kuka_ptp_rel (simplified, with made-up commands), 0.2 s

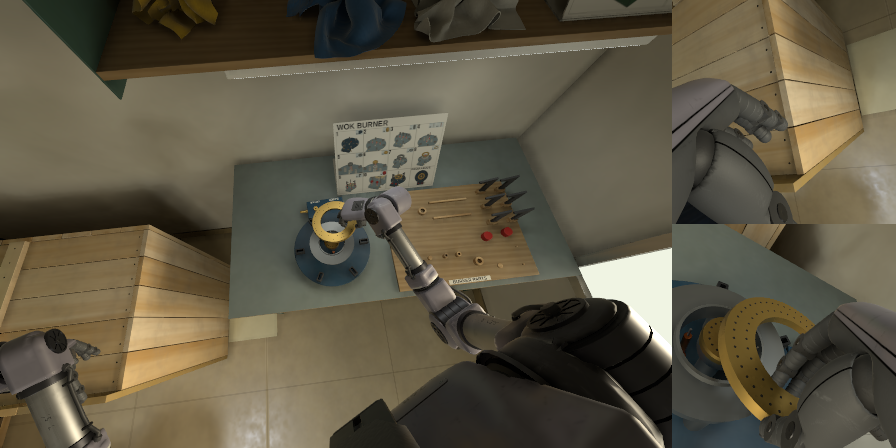R joints -2 6 106 30 -77 -42, 436 -234 160, -1 -2 -100, 73 69 -2, 22, tips 15 29 124, 22 67 126, 5 66 126, -12 43 56, -28 40 50. L joints 12 37 99 23 -105 0, 410 524 292, -54 22 -81, -84 -13 52, 96, tips 15 12 123, 26 -105 124, 5 -106 125, -16 -106 122, -40 -102 103. Torso joints 786. Base. Camera 207 -29 943, 31 -19 -93, -53 -85 0

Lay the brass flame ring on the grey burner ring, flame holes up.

R: PTP_REL {A1 0.33, A2 -0.33, A3 0.01, A4 0.03, A5 -0.75, A6 -0.88}
R: GRIP(7.6)
